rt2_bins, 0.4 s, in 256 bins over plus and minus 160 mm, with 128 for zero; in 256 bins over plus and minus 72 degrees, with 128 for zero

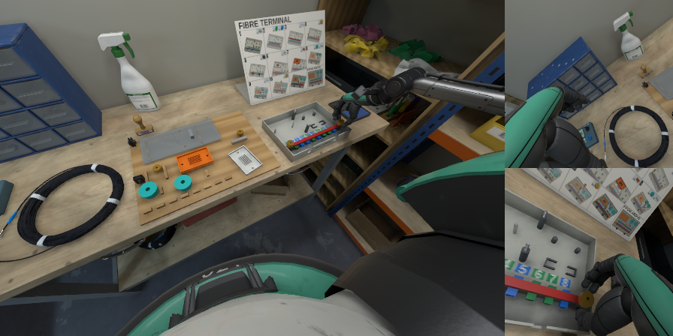R 474 -497 956, -1 1 -100, 100 -7 -1, 31, tips 14 23 124, 24 70 125, 6 70 125, -10 39 64, -22 40 57. L 361 378 1301, 0 -1 -100, -99 -16 0, 96, tips 15 12 123, 21 -106 124, 4 -106 125, -13 -107 122, -28 -104 102. Base. Head -18 52. Camera 95 -23 1363, 54 -19 -82, -30 -95 2

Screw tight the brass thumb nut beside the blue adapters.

0 128 126 128 127 127 188 172 128 128 128 128 128 128 128 128 128 128 128 129 128 128 129 128 128 128 128 128 128 0 128 128 128 128 128 128 128 128 128 128 128 128 128 128 128 128 128 128 128 128
